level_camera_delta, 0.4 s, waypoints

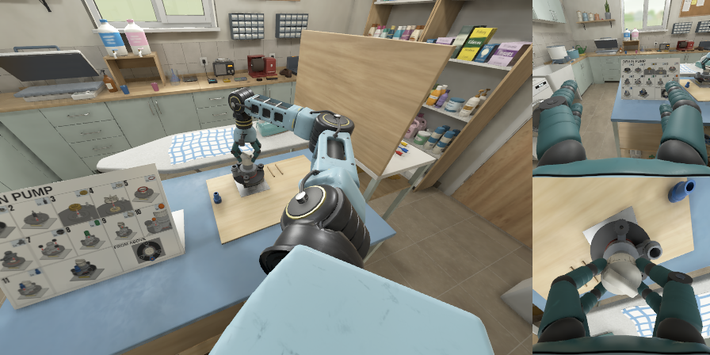R -77 421 591, 0 100 0, -100 0 3, 35, tips 19 -26 130, 19 26 131, -19 26 131, -19 -26 130. L -439 222 -281, -44 7 89, 90 6 44, 112, tips 19 66 131, 19 -66 131, -19 -66 131, -19 66 131. Base. Head -65 42. Camera 1423, 0 67 74, 100 0 0

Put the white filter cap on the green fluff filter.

R500501500500503501505t500497500i500504500m500503500r500497500 L500500500500500500500 B500500500
